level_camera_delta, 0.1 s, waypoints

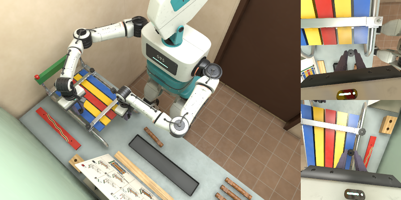R -367 1082 514, 0 100 -1, -63 0 -78, 27. L -114 1163 518, 0 100 0, 55 0 84, 27. Base. Camera 1255, 1 88 47, 100 -2 0

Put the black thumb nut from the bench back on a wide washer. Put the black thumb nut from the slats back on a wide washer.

R434498537501438501490 L497430508500482500490
